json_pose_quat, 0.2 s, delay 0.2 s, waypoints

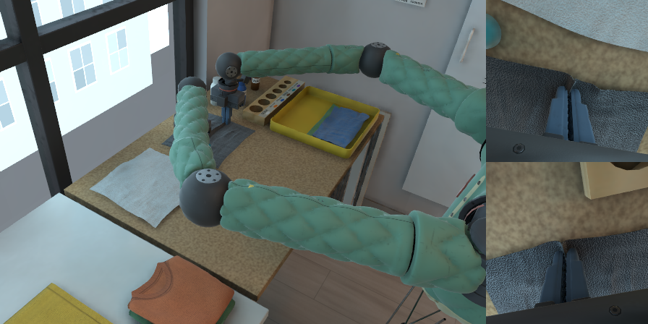R 931 -199 794, 0 0 -100, -100 -2 0, 2. L 926 7 793, 0 0 -100, 100 1 0, 2. Base. Camera 225 941 1661, 38 -69 -62, -85 -52 6
{"right": {"position": [0.931, -0.199, 0.794], "rotation": [0.002, -0.715, 0.699, 0.001], "gripper": 0.002}, "left": {"position": [0.926, 0.007, 0.793], "rotation": [0.000, -0.702, -0.712, -0.003], "gripper": 0.002}, "base": [0.000, 0.000, 0.000]}

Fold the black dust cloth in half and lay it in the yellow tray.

{"right": {"position": [0.931, -0.199, 0.804], "rotation": [0.002, -0.715, 0.699, 0.003], "gripper": 0.000}, "left": {"position": [0.926, 0.007, 0.803], "rotation": [-0.005, -0.702, -0.712, -0.003]}, "base": [-0.001, 0.000, 0.000]}
